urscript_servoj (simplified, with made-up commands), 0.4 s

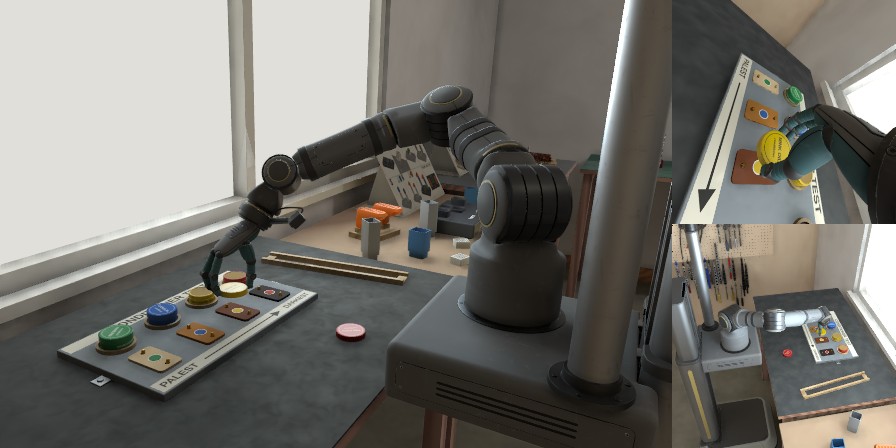R joints -126 -66 -112 98 -40 36 -43, 523 64 73, -1 0 -100, 49 87 0, 47, tips 13 8 105, 18 68 105, 3 68 105. Torso joints 554. Base. Camera -66 758 453, 46 -84 -28, -87 -49 2
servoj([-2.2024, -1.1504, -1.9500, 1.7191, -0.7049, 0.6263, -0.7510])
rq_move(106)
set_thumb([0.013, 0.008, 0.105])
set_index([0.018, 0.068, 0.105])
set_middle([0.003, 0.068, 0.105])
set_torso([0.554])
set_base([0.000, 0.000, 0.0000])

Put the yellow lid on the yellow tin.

servoj([-2.4265, -1.3256, -1.9700, 1.2442, -0.6978, 0.7921, -0.8609])
rq_move(153)
set_thumb([0.015, 0.015, 0.105])
set_index([0.018, 0.063, 0.105])
set_middle([0.004, 0.066, 0.105])
set_base([0.000, 0.000, -0.0002])
